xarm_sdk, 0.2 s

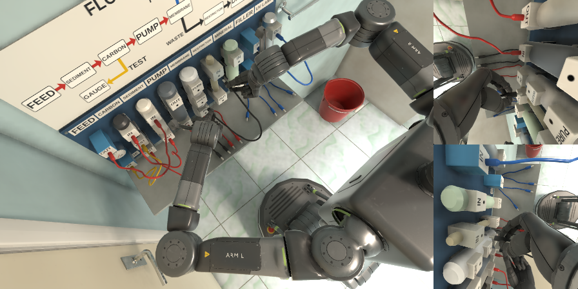R 530 47 302, 63 57 -52, -11 -60 -79, 6, tips 16 35 124, 24 57 125, 6 56 125, -10 43 56, -22 42 50. L 537 145 221, 60 -73 -33, 8 -35 93, 6, tips 15 -35 124, 24 -56 126, 6 -57 125, -10 -43 56, -22 -42 51. Base. Camera 151 338 972, 35 -16 -92, -64 -76 -11
right.set_servo_cartesian([530.3, 46.8, 301.6, -123.3, -18.8, -36.0])
right.set_gripper_position(55)
right.move_thumb(15.8, 35.4, 123.6)
right.move_index(24.0, 56.8, 125.5)
right.move_middle(5.8, 56.3, 125.1)
right.move_ring(-10.0, 42.9, 55.8)
right.move_little(-21.9, 41.7, 50.4)
left.set_servo_cartesian([536.8, 144.9, 221.4, 109.5, -8.8, 36.2])
left.set_gripper_position(57)
left.move_thumb(15.5, -35.0, 123.6)
left.move_index(24.5, -56.0, 125.7)
left.move_middle(6.1, -56.9, 124.9)
left.move_ring(-10.0, -43.0, 55.9)
left.move_little(-21.7, -41.5, 51.2)
base.move(0.0, 0.0, 0.0)

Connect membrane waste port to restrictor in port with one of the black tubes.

right.set_servo_cartesian([531.4, 46.8, 302.5, -123.2, -19.2, -36.0])
right.set_gripper_position(0)
right.move_thumb(16.8, 53.4, 117.6)
right.move_index(22.0, 47.8, 122.2)
right.move_middle(5.8, 47.3, 121.1)
right.move_ring(-10.1, 43.2, 55.6)
right.move_little(-21.3, 40.9, 50.9)
left.set_servo_cartesian([538.6, 144.7, 222.1, 109.5, -8.8, 36.2])
left.set_gripper_position(0)
left.move_thumb(16.5, -53.0, 117.6)
left.move_index(22.0, -46.5, 121.6)
left.move_middle(6.1, -47.9, 120.9)
left.move_ring(-10.1, -43.3, 55.7)
left.move_little(-21.1, -40.6, 51.9)
